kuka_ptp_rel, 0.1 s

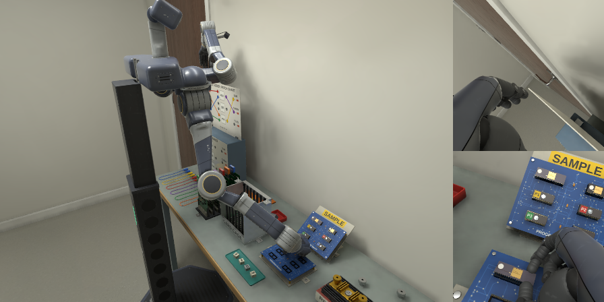R joints 92 36 -78 36 97 -59 -73, 344 -451 25, -4 42 -91, 100 7 -1, 4, tips 18 33 106, 18 59 108, 6 44 64, -10 43 57, -22 41 51. L joints -33 103 47 98 -112 -92 -3, 391 381 645, 0 0 -100, -25 -97 0, 96, tips 15 12 123, 21 -106 124, 4 -106 125, -13 -107 122, -28 -104 102. Torso joints 775. Base. Camera -238 -1166 846, 38 84 -39, 90 -43 -5

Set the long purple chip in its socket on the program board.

R: GRIP(3.8)
R: SET_thumb({thumb_x 0.1, thumb_y -2.0, thumb_z 1.0})
R: SET_index({index_x 0.1, index_y 3.0, index_z 1.0})
R: SET_middle({middle_x 0.0, middle_y 0.0, middle_z 1.2})
R: SET_little({little_x 0.2, little_y -1.0, little_z 0.4})
